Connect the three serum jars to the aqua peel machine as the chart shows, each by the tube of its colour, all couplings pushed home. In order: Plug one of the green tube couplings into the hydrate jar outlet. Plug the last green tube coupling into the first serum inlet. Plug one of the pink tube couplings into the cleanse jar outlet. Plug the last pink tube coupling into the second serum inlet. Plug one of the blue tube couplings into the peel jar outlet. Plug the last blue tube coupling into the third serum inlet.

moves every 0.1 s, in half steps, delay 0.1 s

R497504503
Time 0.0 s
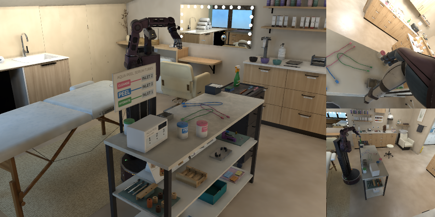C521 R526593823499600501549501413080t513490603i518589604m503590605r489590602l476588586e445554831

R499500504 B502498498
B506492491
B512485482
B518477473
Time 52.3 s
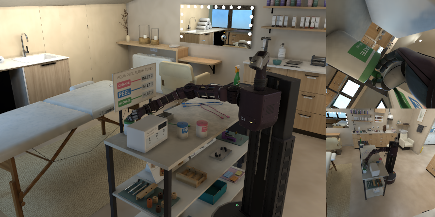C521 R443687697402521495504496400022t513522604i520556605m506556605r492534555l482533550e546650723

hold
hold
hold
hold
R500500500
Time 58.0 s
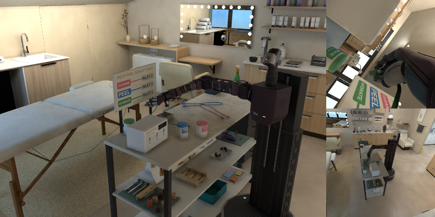C521 R479666708401510487513497401001t513530604i521552606m505537603r491536547l482535543e580644758

B431486523
B431486523
B431485523
B433486522
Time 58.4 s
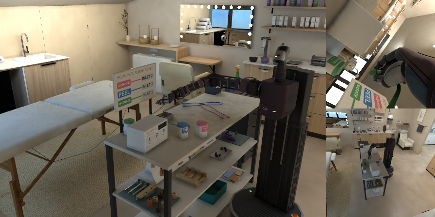C521 R497666718403510480520497402001t513530604i521552606m505537603r491536547l482535543e594644774

B436487522
B441488520
B445489518
B452490516
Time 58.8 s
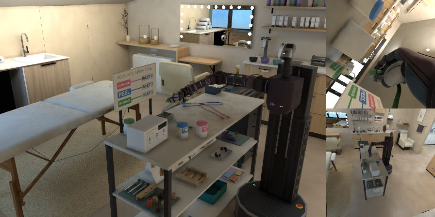C521 R513666727404510474526497403001t513530604i521552606m505537603r491536547l482535543e606644789

B459492514
B466494511
B474495509
B484497506
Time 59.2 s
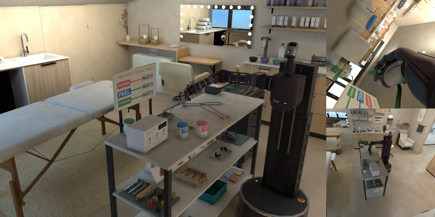C521 R522665733405510470529497404001t513530604i521552606m505537603r491536547l482535543e613644798

B493498502
hold
hold
hold
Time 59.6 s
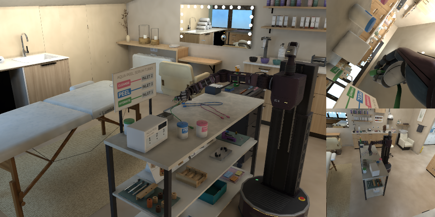C521 R522666734405510470530497405001t513530604i521552606m505537603r491536547l482535543e613644800

hold
R508498502493502496500
R514498503484502490500
R523498507470506479500
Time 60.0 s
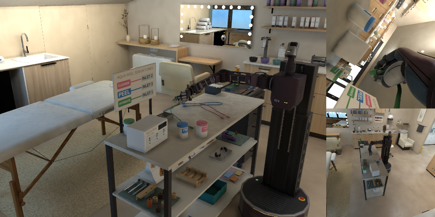C521 R523666734405512470529491405001t513530604i521552606m505537603r491536547l482535543e614644801

R530500511457508470500
R538500514449510462500t501515495i497489497m499496498
R541502517446512458500t501517494i497488496m499495497
R543504517446514456500t502519493i497487496m499494497
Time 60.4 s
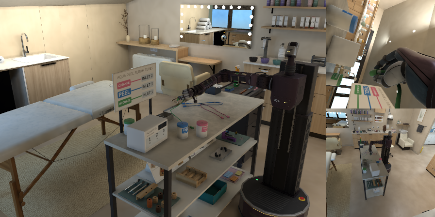C521 R530666737408525471516456412001t513531604i520552606m505536603r491536547l482535543e619645806

R544508515448514454500t502520492i498486495m499494496
R544512515449516452500
R544514515449516450500m499494497
R541518517451518451500e533514527
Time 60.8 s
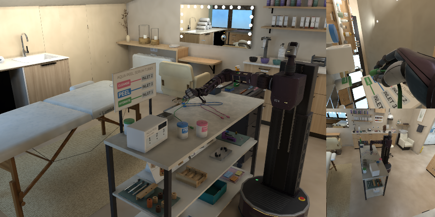C521 R540670741417545467484425436000t513531604i522552606m505536603r491536547l482535543e625646813

R541520517454518449500e531510527
R542522515456518450500
R541524517456518448500
R541528517456520446500
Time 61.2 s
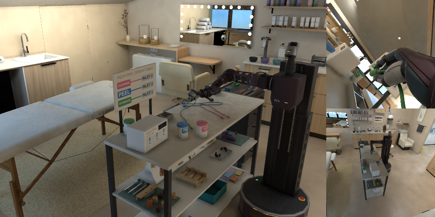C521 R547674744429559462454420461000t513531604i522552606m505535603r491536547l482535543e631647818

R541530517459520444500
R539534517461520445500
R539538519463518443500t502518493i496487496m499495497
R539542519463518443500t501516494i496488496m499496498
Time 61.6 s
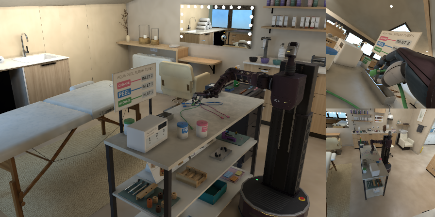C521 R555682747449571452423437490000t513531604i522552606m505535603r491536547l482535543e635645821

R539544519465518442500t501515495
R537544516469518444500
R534542515472516447500t502518493i497486495m499495497
R526532512480512459500t502520492i497485495m499494496
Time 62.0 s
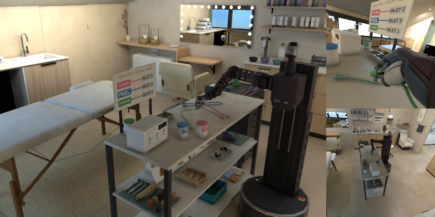C521 R564691751473574439404475513000t513531604i521552606m505535603r491536547l482535543e638641823

R517522506488508471500t502518493i497486495m499495497
R510512502493504484500t501515494i498488496m499497498
hold
hold
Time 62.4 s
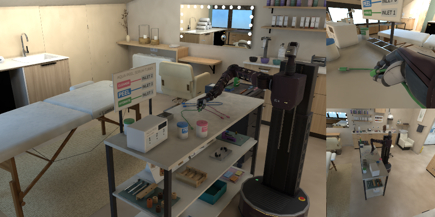C521 R566694752478573436402485516000t513531604i522552606m505535603r491536547l482535543e639639823

hold
hold
R498512491
R495526485
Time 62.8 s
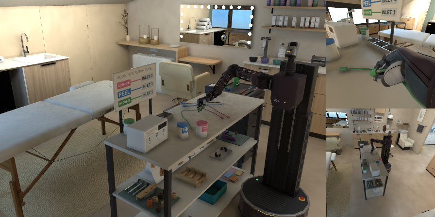C521 R566694752478574436402485516000t513531604i522552606m505535603r491536547l482535543e638640823

R492544478
R491554476
R494552480
R496544489
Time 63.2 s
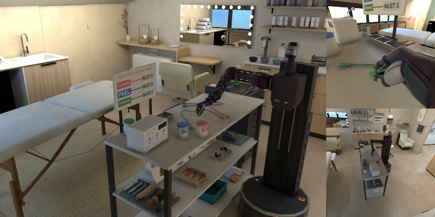C521 R564704748478574436402485516000t513531604i522552606m505535603r491536547l482535543e633645819

R501530494
R502520498t501511496i497491497m499497498
R502510498t500504499i499497499m500499499
Rt500499500i500501500m500501500
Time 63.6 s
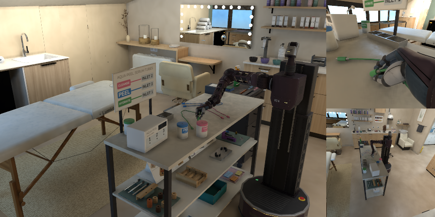C521 R564709747478574436402485516001t513530605i522552607m505535603r491536547l482535543e631647818

Rt500497500i500503500m501504500
Rt500495500i500505500m501505501
Rt499497500i499503499m501514502r500499504l500499503
Ri499499499m501513501r500499503
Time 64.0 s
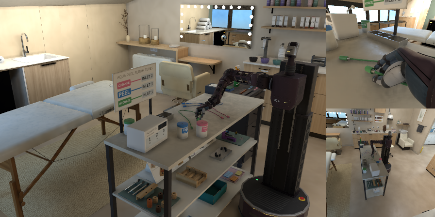C521 R564709747478574436402485516011t513526605i521556606m506544605r491535549l482534544e631647818

Ri499497499m500511501r500498506l501498505
Rt500496500i499501500m499509501r500500503l500500503
Rt500494500i499504500m499509501r500501503
Rr500500502l500500501
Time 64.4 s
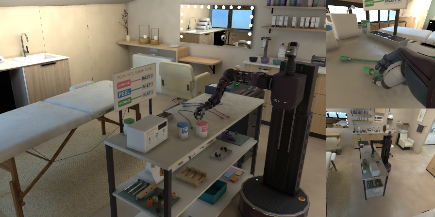C521 R564709747478574436402485516022t513522605i520557606m506556606r491535553l481534548e631647818

Rl500500501
hold
Rr500500501l501500501
R500498498r500500501
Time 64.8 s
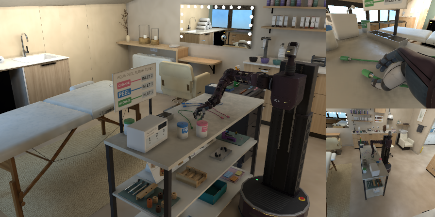C521 R564709747478574436402485516026t512520605i520558606m506559606r491535554l482533549e631647818

R500486498
R500470498r500499501
R502446498l500499501
R502426498
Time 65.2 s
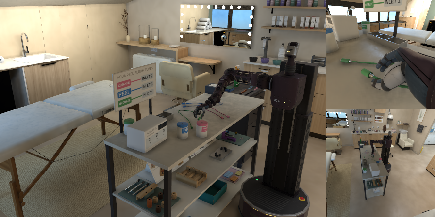C521 R564704747478574436402485516026t512520605i520558606m506559606r491534556l482533549e632645819

R502424498
R502438498
R500462498
hold
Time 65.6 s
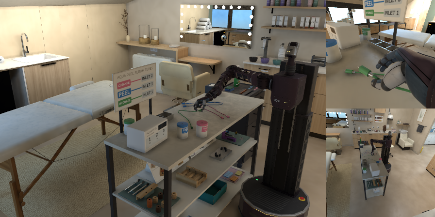C521 R564691747478574436402485516026t512520605i520558606m506559606r491534556l482532550e635640821

hold
hold
hold
hold
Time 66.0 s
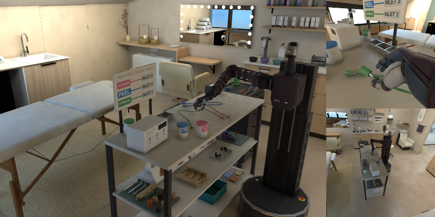C521 R564691747478574436402485516026t512520605i520558606m506559606r491534556l482532550e635640821

hold
hold
hold
hold
